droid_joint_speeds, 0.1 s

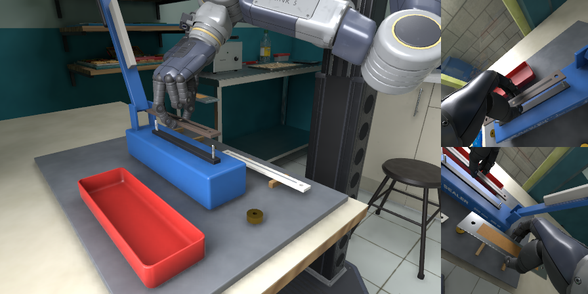R joints -82 58 112 132 -22 -76 -60, 373 -185 145, 0 -2 -100, 100 5 0, 37, tips 16 20 124, 23 72 125, 6 72 125, -10 43 56, -22 42 51. L joints 15 49 -72 93 14 -89 62, 509 5 138, 0 0 -100, -100 -1 0, 17, tips 15 -30 124, 24 -62 126, 6 -62 126, -10 -43 56, -22 -41 51. Torso joints 715. Base. Camera 773 451 286, -59 -72 -38, -77 64 -1

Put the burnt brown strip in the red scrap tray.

[0.00, 0.00, 0.00, 0.00, 0.00, 0.00, 0.00, 0.77, -0.015, 0.008, 0.010, 0.000, 0.000, 0.000, 0.000, 0.000, 0.000, 0.000, 0.000, 0.000, 0.000, 0.000, 0.000, 0.15, 0.19, 0.24, -0.39, 0.25, 0.32, -0.44, 0.98, 0.000, 0.000, 0.000, 0.000, 0.000, 0.000, 0.000, 0.000, 0.000, 0.000, 0.000, 0.000, 0.000, 0.000, 0.000, 0.000, 0.000, 0.000, 0.00]
